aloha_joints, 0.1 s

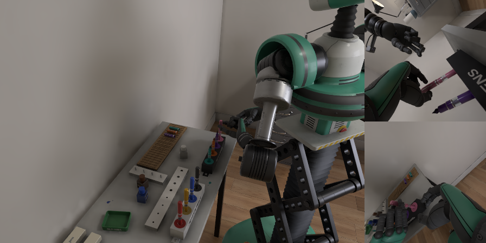R joints 66 34 -120 101 120 15 41, 332 93 104, -29 91 -29, 90 16 -40, 27, tips 15 26 124, 24 68 125, 6 67 125, -10 40 66, -22 39 60. L joints -38 32 -26 114 -121 -40 44, 323 199 126, 86 50 1, -50 86 -2, 11, tips 15 -29 124, 15 -65 126, 7 -44 72, -9 -40 64, -22 -40 58. Torso joints 354. Base. Camera -600 816 840, 77 -35 -54, -41 -91 0
[-0.665, 0.558, -0.457, 1.988, -2.111, -0.697, 0.761, 0.11, 0.015, -0.029, 0.124, 0.015, -0.065, 0.126, 0.007, -0.044, 0.072, -0.009, -0.040, 0.064, -0.022, -0.040, 0.058, 1.160, 0.589, -2.098, 1.767, 2.100, 0.266, 0.721, 0.28, 0.015, 0.026, 0.124, 0.024, 0.068, 0.125, 0.006, 0.067, 0.125, -0.010, 0.040, 0.066, -0.022, 0.039, 0.060, 0.354, 0.000, 0.000, 0.000]

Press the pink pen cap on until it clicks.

[-0.666, 0.558, -0.456, 1.991, -2.110, -0.695, 0.759, 0.12, 0.014, -0.029, 0.124, 0.015, -0.065, 0.126, 0.006, -0.044, 0.073, -0.009, -0.040, 0.066, -0.021, -0.039, 0.060, 1.160, 0.589, -2.098, 1.767, 2.100, 0.266, 0.721, 0.28, 0.015, 0.025, 0.124, 0.024, 0.068, 0.125, 0.006, 0.067, 0.125, -0.010, 0.040, 0.066, -0.022, 0.040, 0.059, 0.354, 0.000, 0.000, 0.000]
